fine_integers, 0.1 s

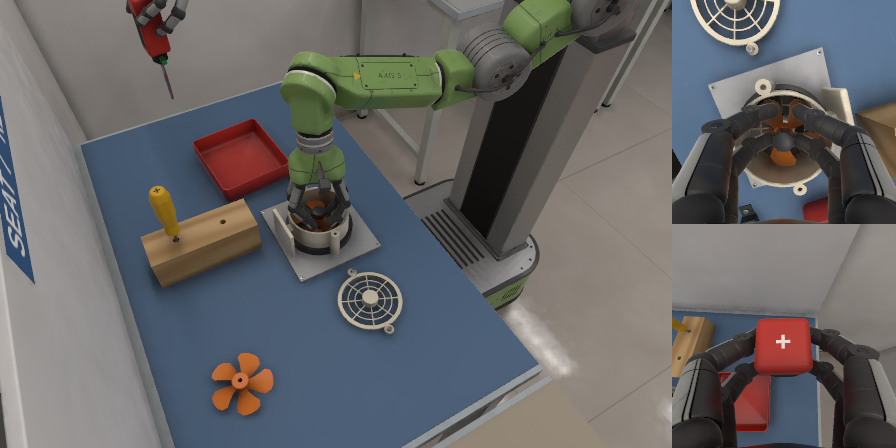R 724 -219 297, 70 6 -71, 8 -100 0, 35, tips 18 -26 146, 18 25 146, -18 25 146, -18 -26 146. L 579 159 65, 7 20 -98, 95 -32 0, 12, tips 18 15 145, 18 -13 145, -18 -18 146, -18 18 146. Base. Camera 819 655 747, -30 -54 -79, -88 48 1
72409,-21864,29666,-28765,-1239,-11846,3499,1845,-2564,14572,1842,2536,14557,-1842,2520,14562,-1842,-2591,14579,57950,15869,6486,-24454,-17552,-2597,1150,1832,1453,14489,1842,-1297,14462,-1842,-1823,14623,-1842,1839,14604,0,0,0

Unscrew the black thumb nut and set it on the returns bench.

72374,-21857,29759,-28767,-1241,-11852,2023,1843,312,13249,1942,-1661,12264,-1742,-1578,12452,-1742,1516,12569,57619,15953,6561,-22593,-19663,-2398,0,1832,-147,13705,1842,894,13302,-1842,1045,13228,-1842,-972,13251,-5,15,-1
